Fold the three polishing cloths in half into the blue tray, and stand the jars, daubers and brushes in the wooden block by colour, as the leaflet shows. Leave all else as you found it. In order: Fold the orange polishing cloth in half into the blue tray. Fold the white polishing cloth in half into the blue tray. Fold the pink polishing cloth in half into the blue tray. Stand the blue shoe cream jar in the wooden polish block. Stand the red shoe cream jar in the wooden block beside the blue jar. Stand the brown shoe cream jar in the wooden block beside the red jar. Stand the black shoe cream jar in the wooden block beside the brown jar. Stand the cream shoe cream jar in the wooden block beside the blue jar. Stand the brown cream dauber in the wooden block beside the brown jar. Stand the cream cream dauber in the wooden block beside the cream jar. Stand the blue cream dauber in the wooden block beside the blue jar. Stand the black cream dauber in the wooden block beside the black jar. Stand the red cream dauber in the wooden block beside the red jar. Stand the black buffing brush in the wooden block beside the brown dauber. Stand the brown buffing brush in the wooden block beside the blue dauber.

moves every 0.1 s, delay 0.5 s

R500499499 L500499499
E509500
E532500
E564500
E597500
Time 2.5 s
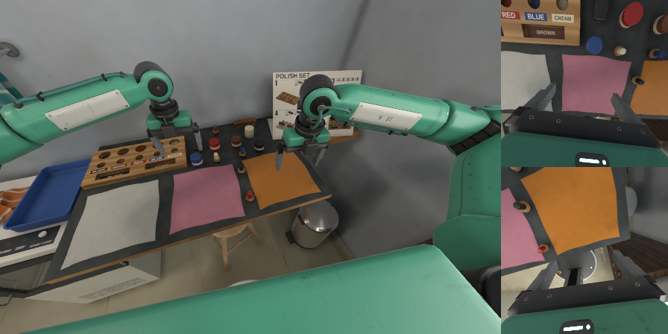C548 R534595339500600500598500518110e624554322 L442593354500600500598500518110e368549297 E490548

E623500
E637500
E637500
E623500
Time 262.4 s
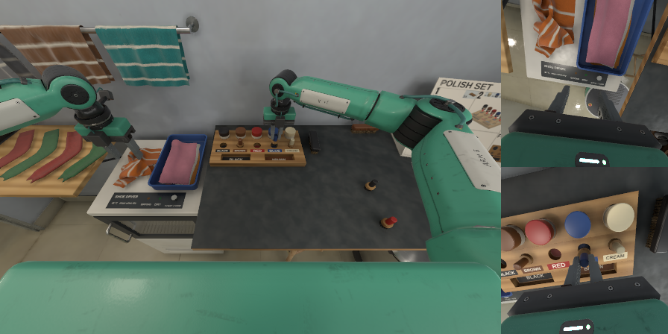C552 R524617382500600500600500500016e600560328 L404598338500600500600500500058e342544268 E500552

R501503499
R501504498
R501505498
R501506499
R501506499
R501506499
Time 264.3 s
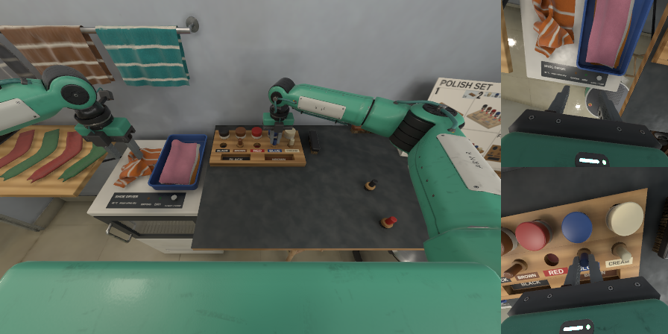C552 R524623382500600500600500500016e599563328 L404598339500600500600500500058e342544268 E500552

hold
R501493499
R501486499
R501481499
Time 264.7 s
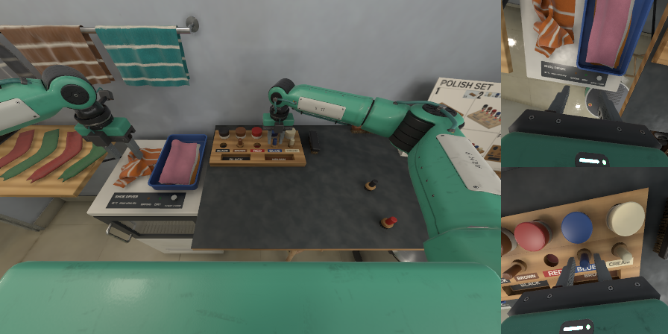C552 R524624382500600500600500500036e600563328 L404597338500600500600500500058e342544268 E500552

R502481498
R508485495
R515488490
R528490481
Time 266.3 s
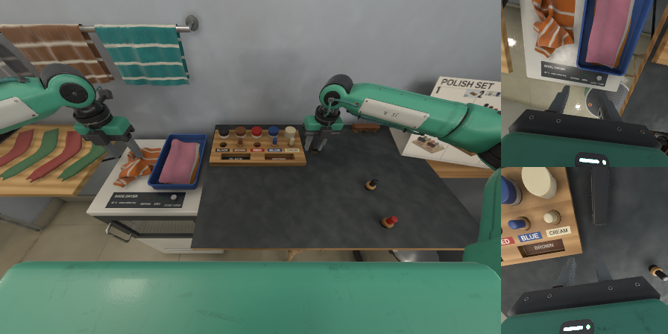C552 R558612360500600500600500500036e632556306 L404597339500600500600500500058e341544268 E500552

R535500479
R532500481e516496467
R530500482
R527501483
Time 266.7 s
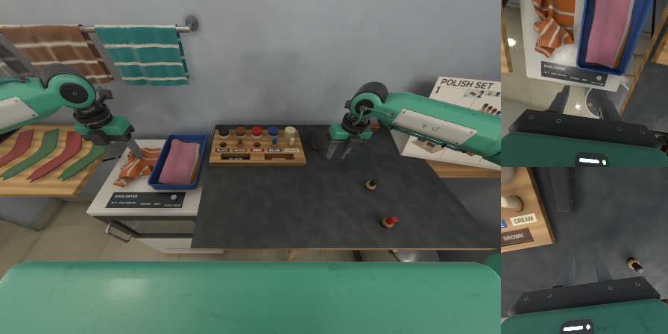C552 R576612350500600500600500500036e645556290 L404597339500600500600500500058e341544269 E500552

R526503484
R525503485
R523505485
R518505487
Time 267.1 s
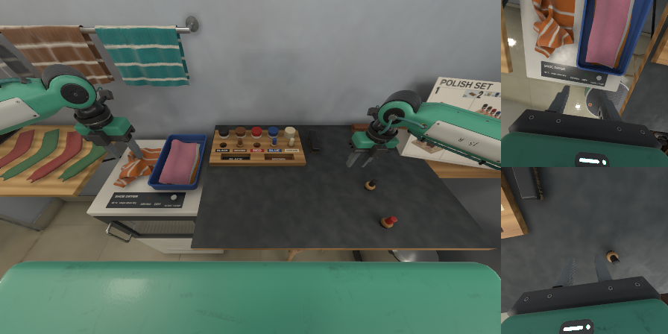C552 R591613341500600500600500500036e653557274 L404597339500600500600500500058e341544269 E500552

R514504490
R507502495
R502500498
hold
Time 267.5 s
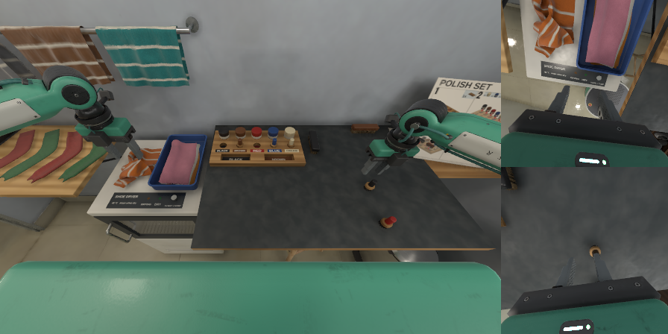C552 R602615335500600500600500500036e657556262 L404598339500600500600500500058e341544269 E500552

hold
R500502499
R500505499
R500508499
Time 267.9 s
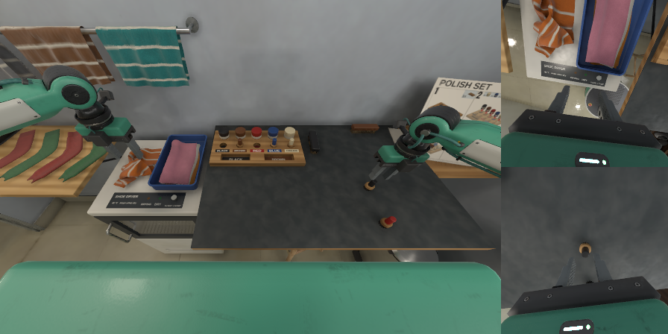C552 R607616332500600500600500500036e659556255 L404597339500600500600500500058e341544269 E500552

R500510499
R501511498
R501511498
R500510498
R500509498
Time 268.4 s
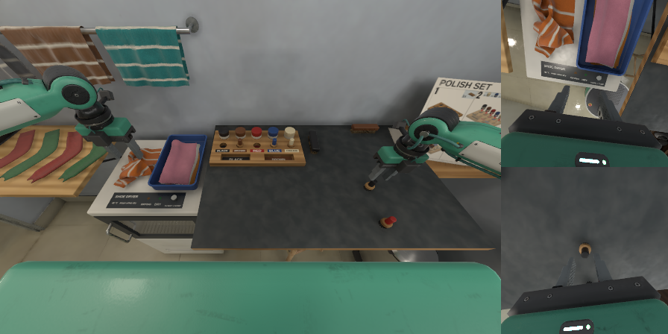C552 R607618332500600500600500500036e659557255 L404598339500600500600500500058e341544269 E500552

R500507499
R500505499
R500502499
hold
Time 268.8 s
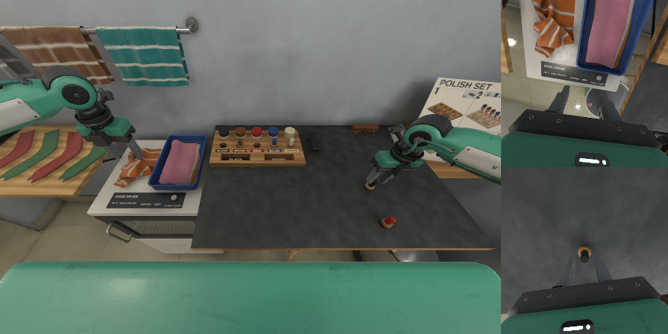C552 R607623332500600500600500500036e659557255 L404598339500600500600500500058e341544269 E500552

hold
R500499499500500500492
hold
R500500499500500500492
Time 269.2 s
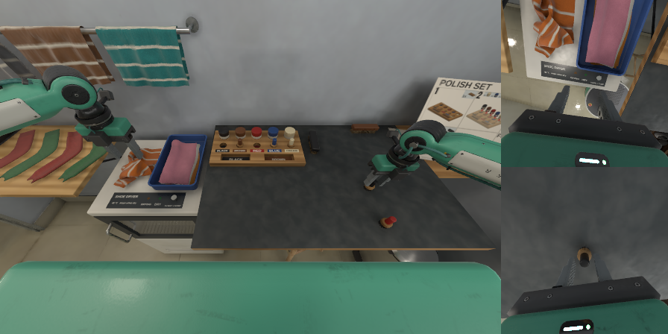C552 R607626331500600500600500500036e659558255 L404598339500600500600500500058e341544269 E500552

R500500499500500500492
R500499499500500500492
R500499499500500500492
R500499499501500500492
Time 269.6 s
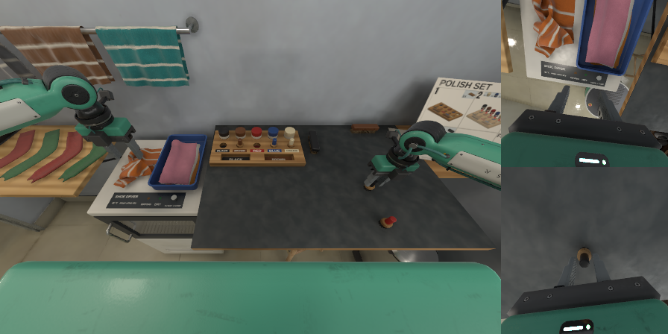C552 R607626331500600500600500500028e659558255 L404598339500600500600500500058e341544269 E500552

hold
R500499499500500500493
hold
hold
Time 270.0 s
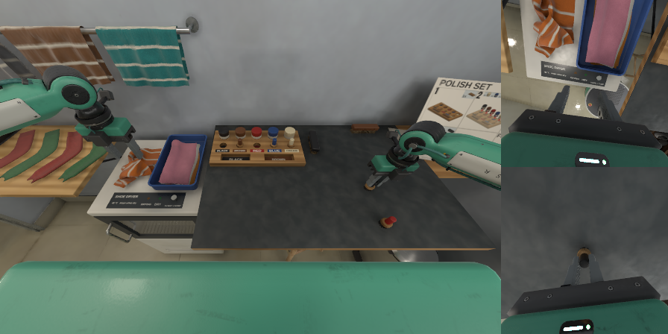C552 R607626331500600500600500500017e659558255 L404598339500600500600500500058e341544269 E500552

hold
hold
R498494499
R496490500
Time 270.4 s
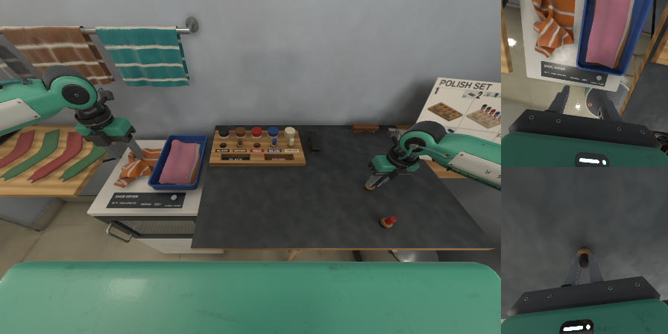C552 R607626331500600500600500500016e659558255 L404597339500600500600500500058e341544269 E500552

R495489500
R493489500
R488492501
R482495502
R474496503
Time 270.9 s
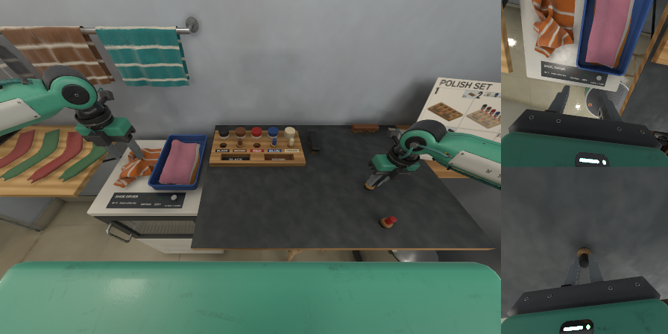C552 R607626331500600500600500500016e659558255 L404597339500600500600500500058e341544269 E500552

R467496504e493498528
R461497504e490499533
R459497505
R457498505
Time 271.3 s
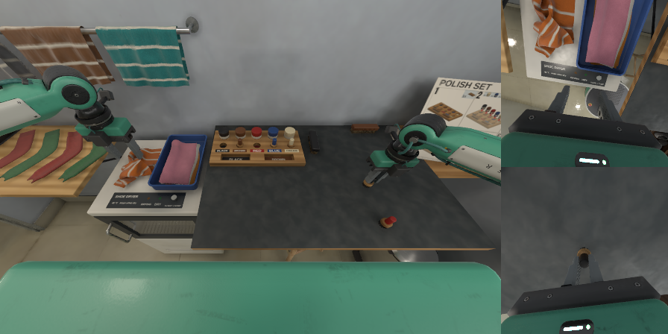C552 R603621332500600500600500500016e658558257 L404597339500600500600500500058e341544269 E500552

R457498505
R459497505
R463497506
R464498506
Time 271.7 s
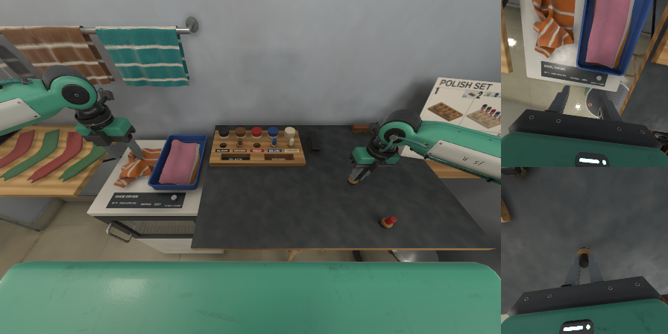C552 R588620334501600500600499500016e655558268 L404597339500600500600500500058e341544269 E500552

R466498505e478499532
R465498505
R465497505
R465498505
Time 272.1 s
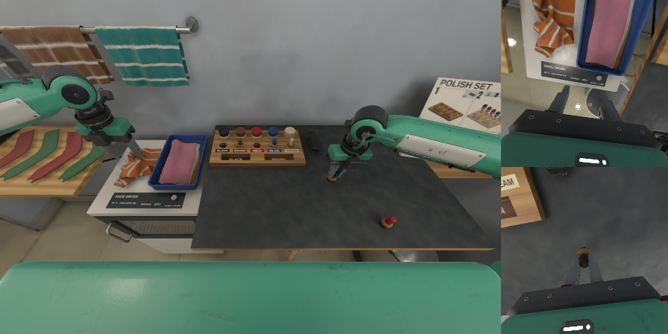C552 R570619337501600500600499500016e648559284 L404597339500600500600500500058e341544269 E500552

R466498505
R466498506
R466498506
R466498506
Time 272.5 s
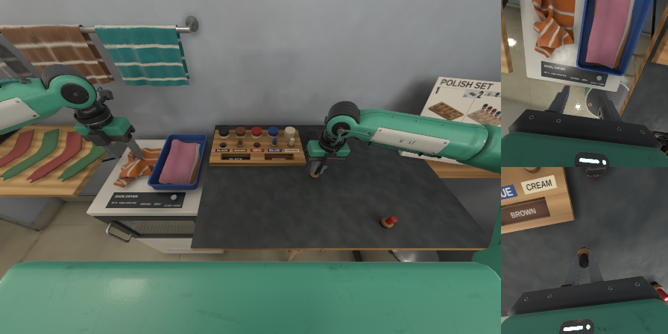C552 R554618340501600500600499500016e639559298 L404597339500600500600500500058e341544269 E500552

R466498507e469499523
R466498507e470499521
R466498507e469498520
R467499508e469502518
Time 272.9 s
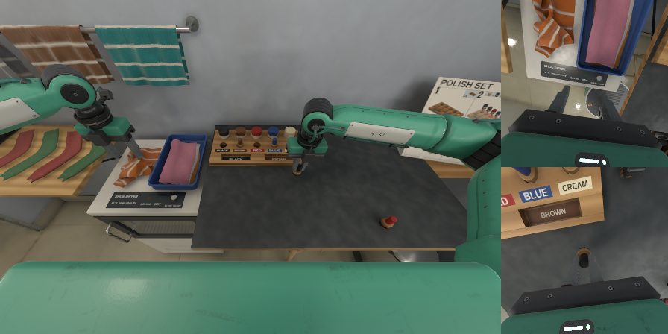C552 R539618342501600500600499500016e628560310 L404597339500600500600500500058e341544269 E500552

R468498509e470501516
R468498509
R468499509
R469498511
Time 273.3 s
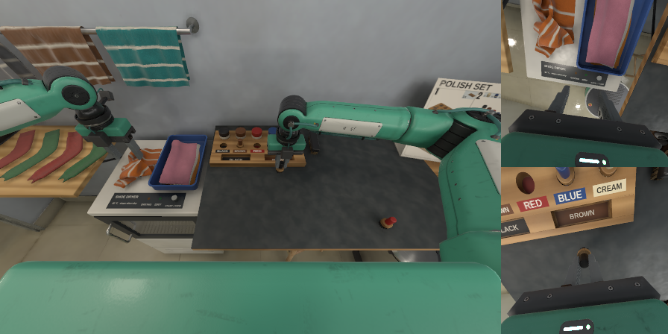C552 R524618346501600500600499500016e615561320 L404598339500600500600500500058e342544268 E500552

R469498512
R467499514
R467499516
R467499518
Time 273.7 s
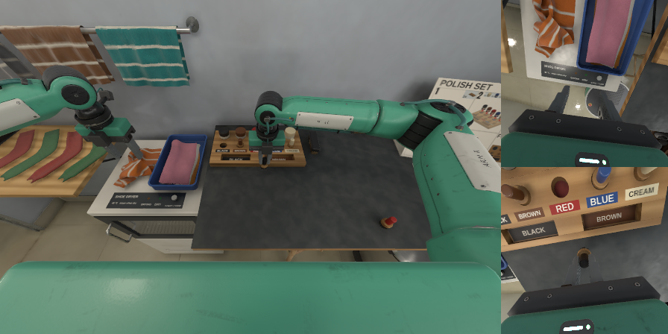C552 R509617350501600500600499500016e601560327 L404598338500600500600500500058e342544268 E500552

R468498520
R470498521501500501500
R472498521
R476499520
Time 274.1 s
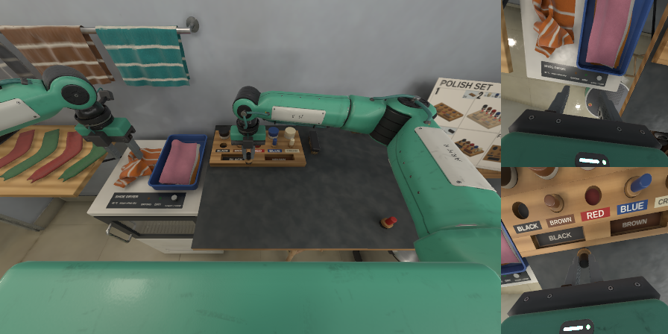C552 R494617356501600499600499500016e586561333 L404598338500600500600500500058e342544268 E500552

R481499518
R486499518
R489499518
R491500518
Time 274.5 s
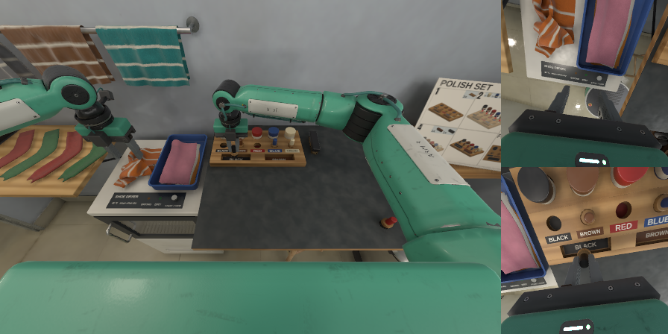C552 R481617365500600499600500500016e571560335 L404598338500600500600500500058e342544268 E500552

R493501517
R495501514
R496500510
R499499505
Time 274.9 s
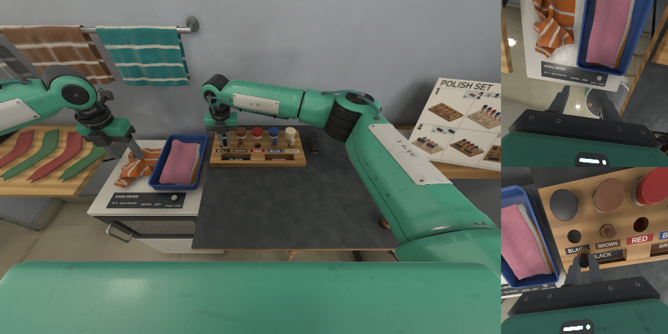C552 R473617373500600500600500500016e559560336 L404598338500600500600500500058e342544268 E500552

hold
hold
R501499499
hold
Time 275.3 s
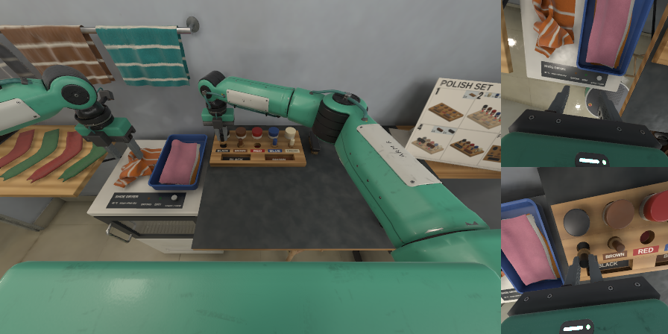C552 R469618381500600500600500500016e551560335 L404598338500600500600500500058e342544268 E500552

R501500499
R501501498
R501503498
R501505499
R501505499
